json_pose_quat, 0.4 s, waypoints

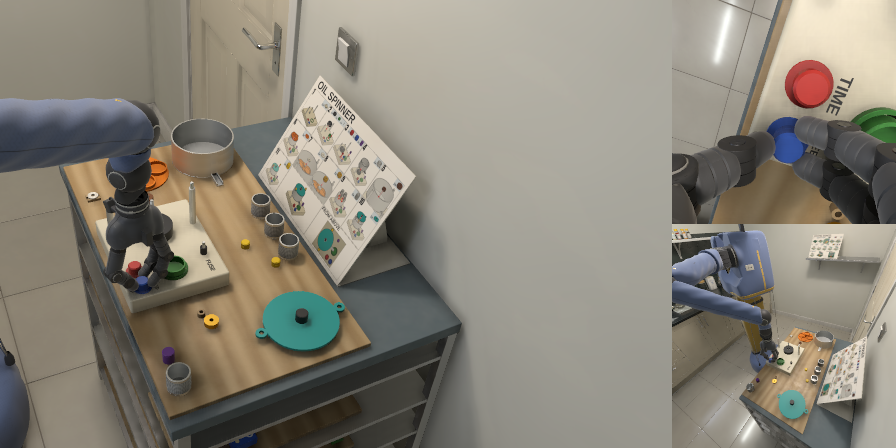R 676 -288 79, 1 -3 -100, 80 60 -1, 13, tips 0 -18 176, 15 17 177, -15 18 178. Base. Camera 807 -1327 1141, 17 74 -65, 98 -14 11
{"arm": {"position": [0.676, -0.288, 0.079], "rotation": [0.010, 0.446, 0.895, -0.009], "gripper": 0.013, "thumb": [0.000, -0.018, 0.176], "index": [0.015, 0.017, 0.177], "middle": [-0.015, 0.018, 0.178]}, "base": [0.000, 0.000, 0.000]}

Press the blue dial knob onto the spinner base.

{"arm": {"position": [0.675, -0.289, 0.061], "gripper": 0.000, "thumb": [0.000, 0.015, 0.157], "index": [0.015, -0.008, 0.166], "middle": [-0.015, -0.010, 0.166]}}
